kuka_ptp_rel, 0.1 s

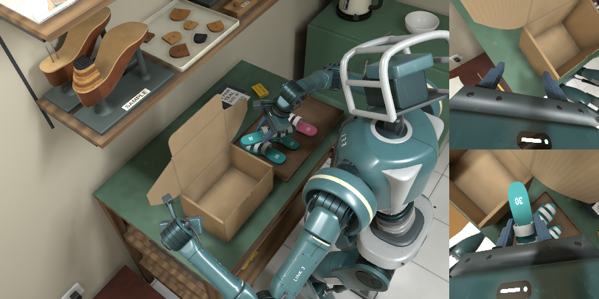R joints 70 17 -63 116 -122 99 25, 419 25 177, 36 28 -89, 84 -52 17, 39. L joints -1 60 34 106 -89 97 -36, 400 440 189, 43 -44 -79, -71 -71 0, 78. Torso joints 374. Base. Camera -142 783 1250, 45 -45 -77, -78 -62 -9

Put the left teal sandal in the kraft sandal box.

R: PTP_REL {A1 1.26, A2 -3.45, A3 -1.04, A4 -3.28, A5 0.08, A6 -1.12, A7 -2.75}
R: GRIP(35.8)
